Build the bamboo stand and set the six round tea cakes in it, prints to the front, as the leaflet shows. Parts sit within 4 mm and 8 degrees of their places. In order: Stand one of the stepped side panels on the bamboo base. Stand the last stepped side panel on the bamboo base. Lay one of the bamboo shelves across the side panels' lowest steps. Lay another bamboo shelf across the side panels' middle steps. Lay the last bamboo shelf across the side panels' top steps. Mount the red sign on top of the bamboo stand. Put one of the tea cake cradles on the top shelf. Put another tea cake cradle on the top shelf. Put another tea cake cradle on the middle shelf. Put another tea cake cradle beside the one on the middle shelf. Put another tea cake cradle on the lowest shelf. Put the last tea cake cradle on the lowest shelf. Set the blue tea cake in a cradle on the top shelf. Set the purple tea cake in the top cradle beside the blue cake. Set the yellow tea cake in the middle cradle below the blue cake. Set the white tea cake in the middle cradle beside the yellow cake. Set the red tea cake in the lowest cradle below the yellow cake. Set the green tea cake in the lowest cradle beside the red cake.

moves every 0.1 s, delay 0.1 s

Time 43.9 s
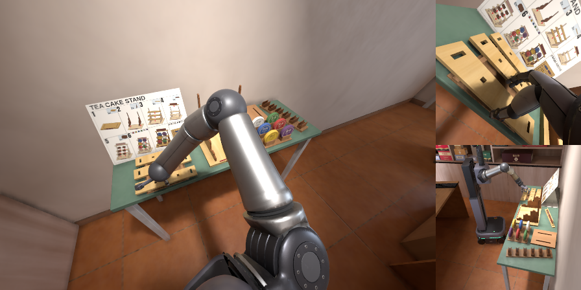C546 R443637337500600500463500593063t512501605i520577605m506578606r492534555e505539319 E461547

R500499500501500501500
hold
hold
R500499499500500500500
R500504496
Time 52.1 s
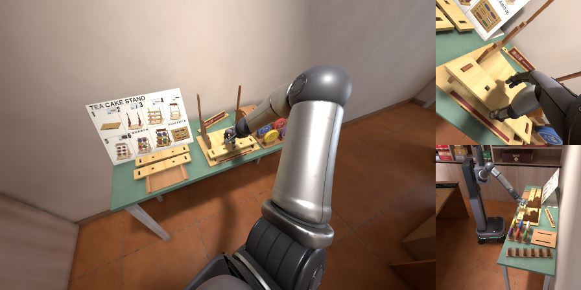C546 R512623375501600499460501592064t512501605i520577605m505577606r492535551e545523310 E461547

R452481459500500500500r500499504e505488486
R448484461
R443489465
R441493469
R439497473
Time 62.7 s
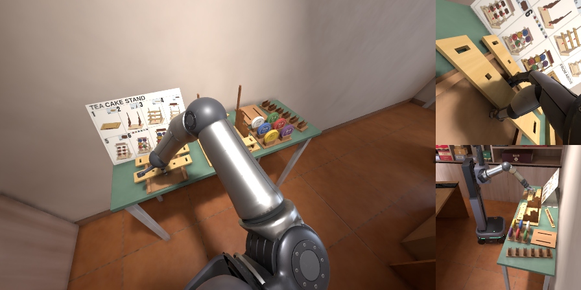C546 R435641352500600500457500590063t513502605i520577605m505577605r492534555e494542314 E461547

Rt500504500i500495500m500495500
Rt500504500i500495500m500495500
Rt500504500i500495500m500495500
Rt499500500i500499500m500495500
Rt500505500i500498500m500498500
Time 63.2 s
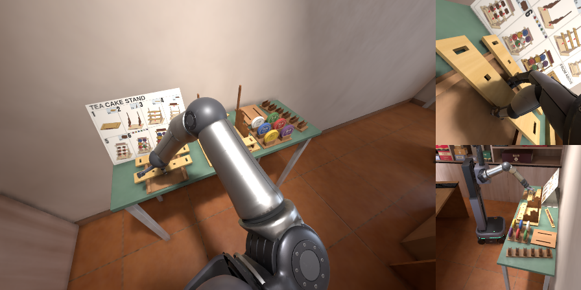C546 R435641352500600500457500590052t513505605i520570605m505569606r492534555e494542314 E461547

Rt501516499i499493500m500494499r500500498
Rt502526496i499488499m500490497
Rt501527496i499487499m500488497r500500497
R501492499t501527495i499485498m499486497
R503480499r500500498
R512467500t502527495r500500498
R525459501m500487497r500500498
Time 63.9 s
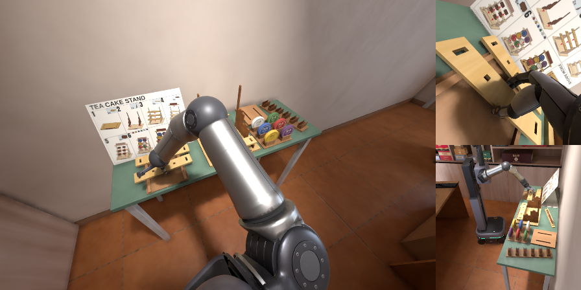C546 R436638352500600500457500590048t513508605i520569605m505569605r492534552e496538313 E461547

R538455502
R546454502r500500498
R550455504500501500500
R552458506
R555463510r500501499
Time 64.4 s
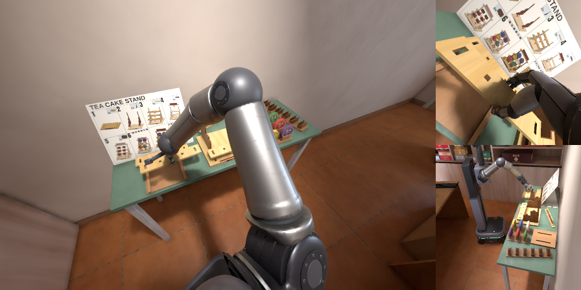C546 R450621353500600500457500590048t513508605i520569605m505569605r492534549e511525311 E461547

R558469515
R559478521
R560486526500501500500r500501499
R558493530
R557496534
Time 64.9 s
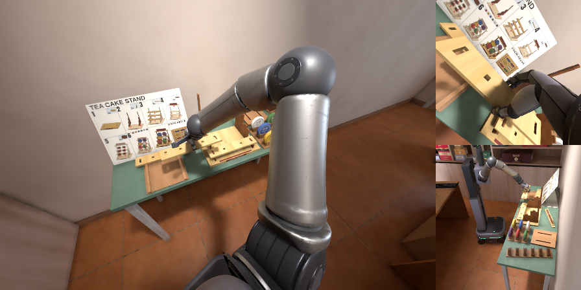C546 R477609362500600500458500591048t513508605i520569605m505569605r492535548e538519307 E461547

R555498538
R552499542501501499500
R549499546
R545499550
R542500550
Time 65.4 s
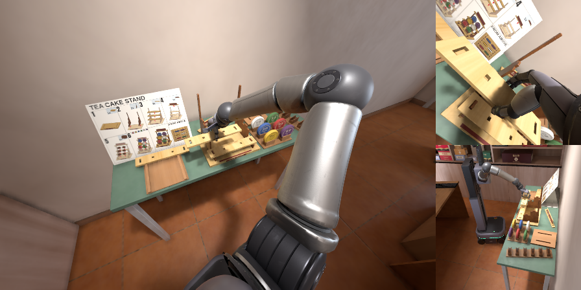C546 R497608377499600500459500591048t513508605i520569605m505569605r492535547e551526309 E461547

R538503547
R530510537
R519519523
R509521511
R502514503
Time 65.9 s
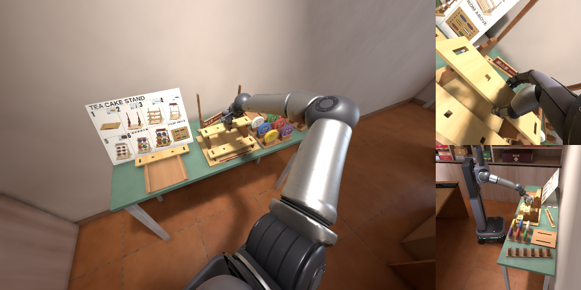C546 R512613396500600500459500591048t513508605i520569605m505569605r492535547e560543316 E461547

hold
R499500499
hold
hold
hold
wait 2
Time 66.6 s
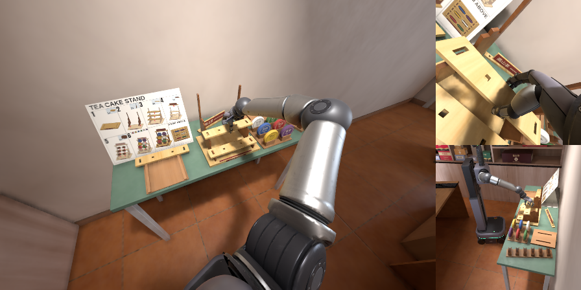C546 R513616396500600500459500591048t513508605i520569605m505569605r492535547e559543316 E461547

hold
R498498499
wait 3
R500499498
hold
hold
R500500499499501500500
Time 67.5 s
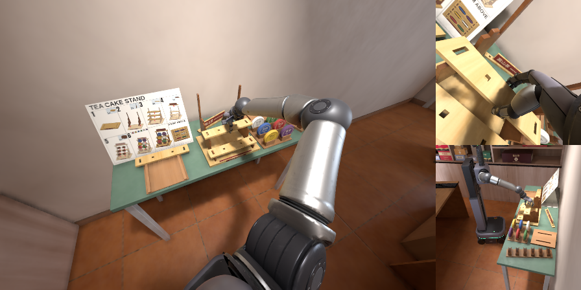C546 R513615396500600500459500591048t513508605i520569605m505569605r492535547e559543316 E461547

R500502499499501501500
R501505499498501501500
R501506499499500501500
R500506499
R499506499
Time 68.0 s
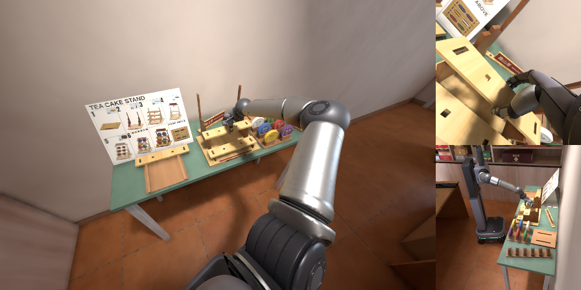C546 R513617396499600499460501591048t513508605i520569605m505569605r492535547e559544317 E461547

R499507499
R499506499
R500506499
R500505498
hold
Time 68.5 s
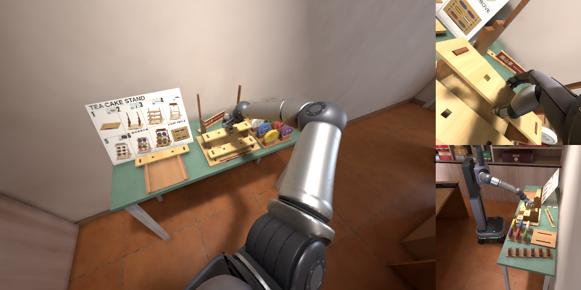C546 R513621396499600499460501591048t513508605i520569605m505569605r492535547e559546318 E461547

hold
R500500499t502523496i499488498m500489497r500501500
R500499499t501510499i500495499m500495499
R499498499t500499500i500501500m500501500r500499500
R499494499t500498500i500502500m500502500r500499500
R498483497t500497500i500503500m500503500e501492496
R495470494t500497500i500504500m500503500e503486492
R483464484t500495500i500506500m500506500r500499503e498475489
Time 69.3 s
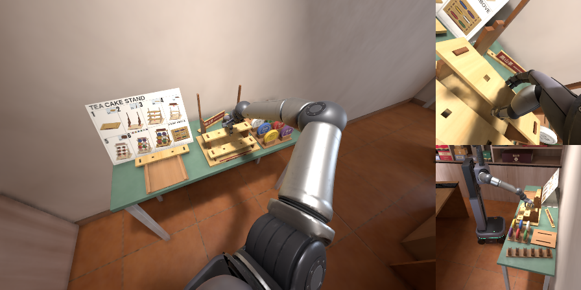C546 R513618396499600498459501591055t513505605i520572605m506572605r492535547e559544316 E461547

R470466472i500504500r500499505
R458472463500501500500t500498500m500503500r500499506
R452476459r500500505
R447481461r500500503e466462488
R443485464e458467491
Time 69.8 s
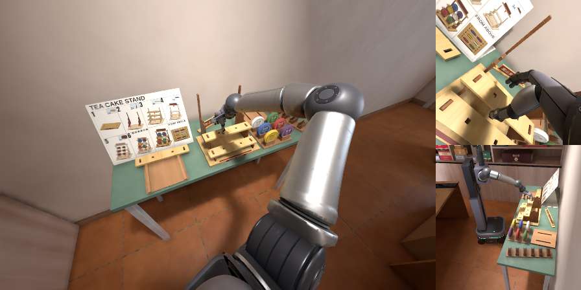C546 R498606384499600499460500592063t513501605i520577605m506577605r492534554e552529311 E461547

R439490469500500500500e452474494
R436494474
R435500479500501500500
R434506483
R437513487r500500501
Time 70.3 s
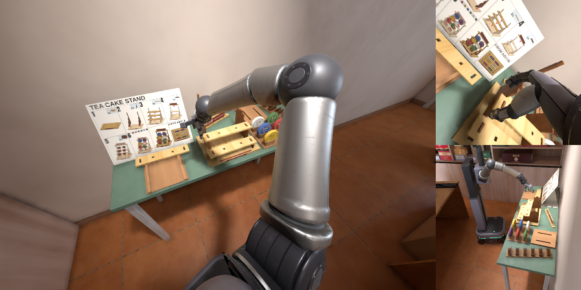C546 R476602373499600499461500592063t513501605i520577605m506577605r492534555e535521310 E461547

R441519491500500500500
R446524495
R451528498501500500500e449521505
R454532501e451526505
R456535502
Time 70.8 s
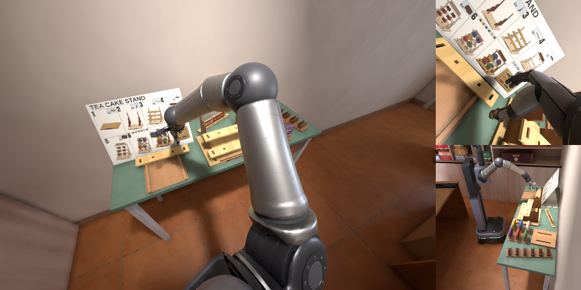C546 R449612370500600499462501592063t513501605i520577605m506577605r492534556e508528313 E461547

R458536504
R460536504500501500500
R464533504
R469528503
R480517501
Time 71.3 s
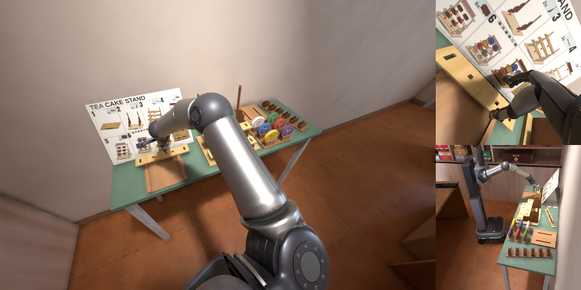C546 R434626372500600499462501593063t513501605i520577605m506577605r492534556e496541315 E461547

R491508500
hold
R500499499
hold
hold
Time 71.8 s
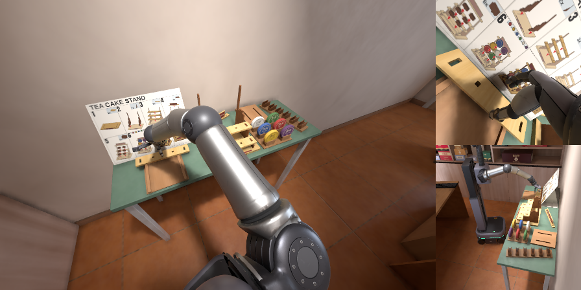C546 R429630372500600499462501593063t513501605i520577605m506577605r492534556e492547315 E461547

hold
R500509498
R500520498501500500500
R500528498
R500527499
R500519498
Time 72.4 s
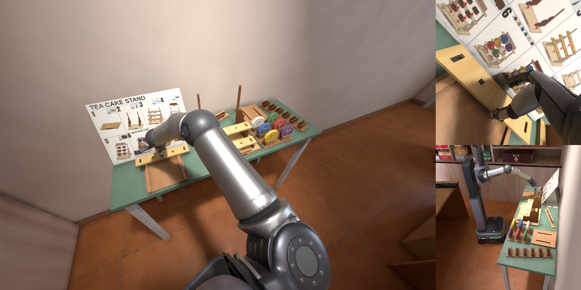C546 R429636372500600500462500593063t513501605i520577605m506577605r492534556e490551315 E461547

hold
hold
hold
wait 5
R501499500
hold
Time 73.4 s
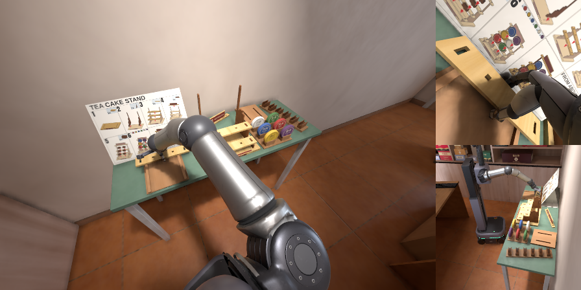C546 R429641372500600500462500593063t513501605i520577605m506577605r492534556e489554315 E461547

hold
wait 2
Rt500505500i500494500m500495500
hold
Ri500494500m500495500
Rt500504500i500495500m500495500
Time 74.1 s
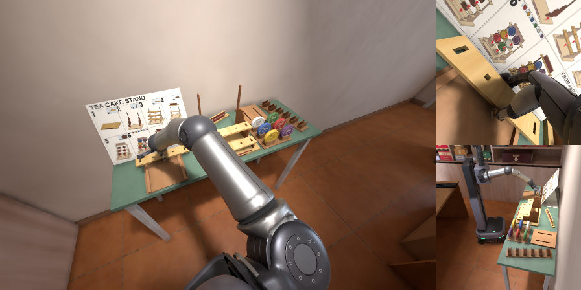C546 R429641372500600500462500593055t513505605i520572605m506573605r492534556e489554316 E461547

Rt500504500i500495500m500495500
Rt500499500i500501500m500495500
Rt500505500i500498500m500498500
Rt500516499i499493500m500495499r500500498
Rt501526497i499488499m499490498
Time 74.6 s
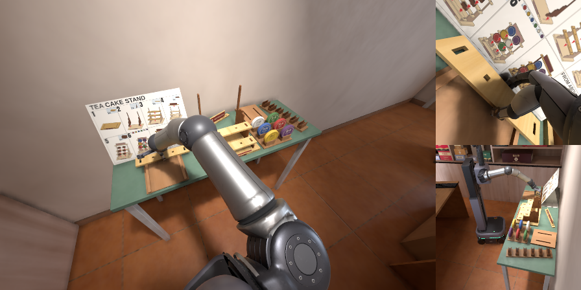C546 R429641372500600500462500593051t513506605i520569605m506569605r492534556e489554316 E461547

Rt502527495i499487498m499488497r500500497
R501491499t502527495i499485498m500486497
R502479499r500500498e503484497
R508464499r500500498e511471497
R518454499r500500498
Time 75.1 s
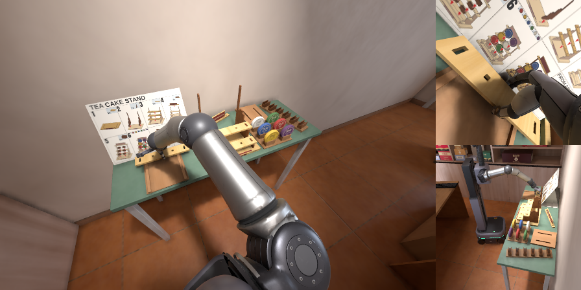C546 R429637372500600500462500593048t513508605i520569605m506569605r492534552e490552315 E461547

R527447499
R533444499m499487497r500500498
R535442499500499500500
R536441498
R538442499t502527495r500501498e548466493
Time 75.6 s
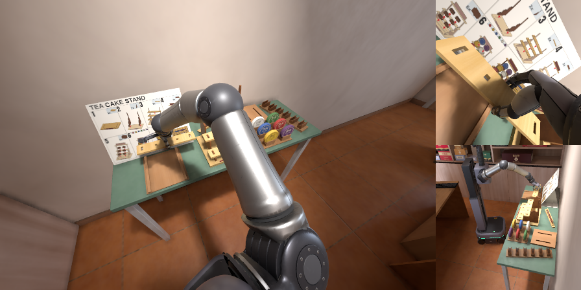C546 R443613373500600501462499592048t513508605i520569605m505569605r492534549e506531314 E461547

R541444501e550471492
R545450506e552479493
R550456510e554487496
R554466515500499500500r499501499e554495498
R558477520e552502501
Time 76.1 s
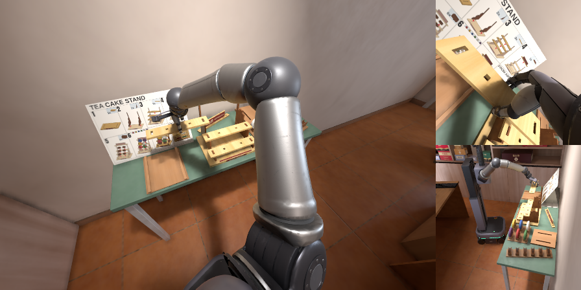C546 R460594375500600500462499592048t513508605i520569605m505569605r492535547e523523312 E461547

R559487525e548510503
R559495530e543517506
R557500534500500499500e538522508
R555503538500499499500e531526511
R552506542e522528513
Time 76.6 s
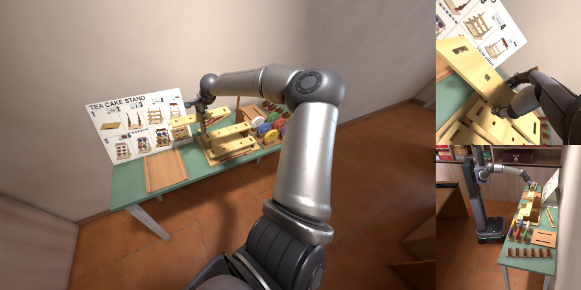C546 R486590389500600500460500592048t513508605i520569605m505569605r491536547e546529314 E461547

R548508546
R542509545
R534511541
R527513534e499535517
R519519522e502532513
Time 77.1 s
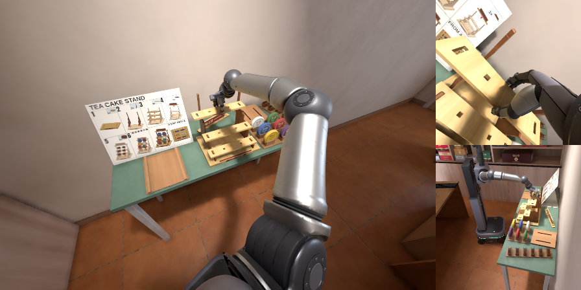C546 R502594406500600500460500592048t513508605i520569605m505569605r491536547e549540319 E461547

R512524512500500500500
R506519504
hold
hold
R499499498
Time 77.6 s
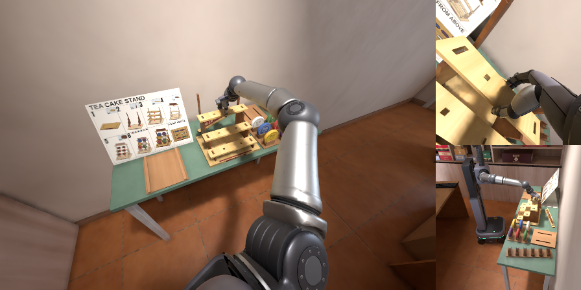C546 R507602411500600500460500591048t513508605i520569605m505569605r491536547e549549323 E461547

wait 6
R499498499
hold
hold
hold
R499499499
R498500501e500507502
R498501501e499508504
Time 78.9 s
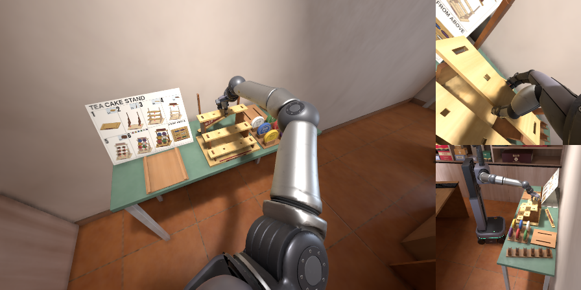C546 R506602411500600500460500591048t513508605i520569605m505569605r491536547e549549323 E461547

R500503501
R500504500
R500505499
R500505498
R500505498
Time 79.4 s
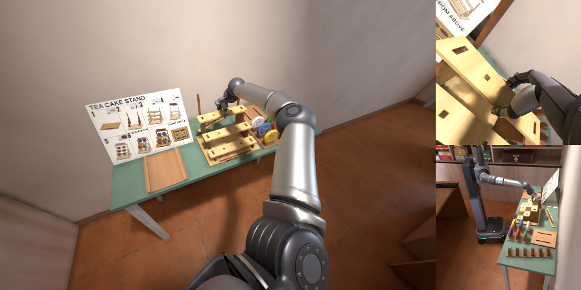C546 R506604412500600500460500591048t513508605i520569605m505569605r491536547e549551324 E461547

R500506498
R500506499
R500506499
R499504499
hold
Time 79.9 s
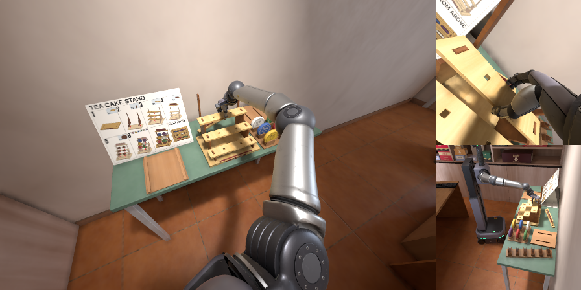C546 R506607412500600500460500591048t513508605i520569605m505569605r491536547e549552324 E461547

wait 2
R500499499t503523496i499488498m500489497
R500498499t501510499i499495499m500495499
R500497499t500499500i500501500m500501500
R500494498t500499500i500502500m500502500
R500482497t500498500i500503500m500503500
R501469493t500497500i500504500m500504500
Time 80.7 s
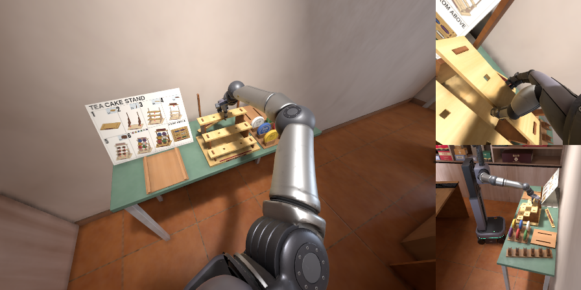C546 R506606411500600500460500591053t513505604i520570605m506571605r491536547e549552324 E461547

R507460481t500495500i500506500m500506500r500499503
R513458467t500496500r500499504
R517464461t500498500r500500505
R515471464r501499505
R509483476t500501500
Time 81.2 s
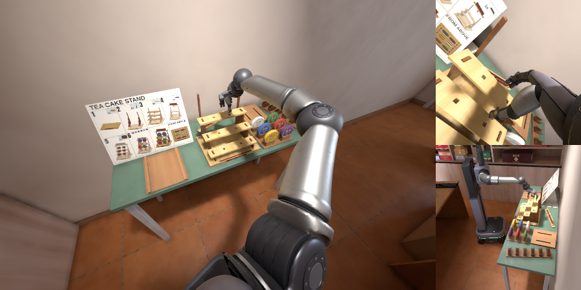C546 R510591402500600500460500591063t513501604i520577605m506577605r491535551e559548319 E461547

Rr500499503
hold
hold
hold
hold
hold
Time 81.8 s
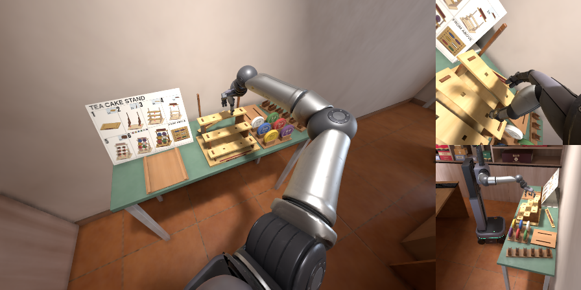C546 R512588398500600500460500591063t513501604i520577605m506577605r491534555e565549315 E461547

R499498500
R498497501502501500500
R496493504505502501500
R493488507508502502500
R489482511512503503500
R485475514516503505500e499499500
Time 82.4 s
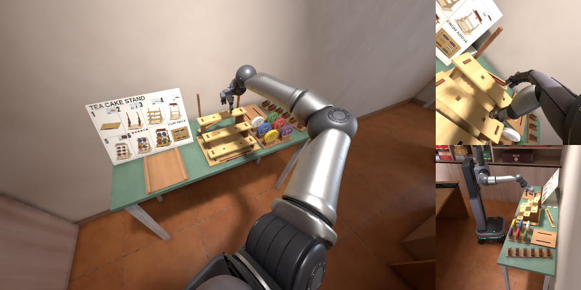C546 R511586400499600506461494592063t513501604i520577605m506577605r491534555e565548315 E461547

R480468516520504507500e499500500
R476461517524503511500e500501501
R471456517526501514500e499500501
R465453515528498519500
R461454511527494523500
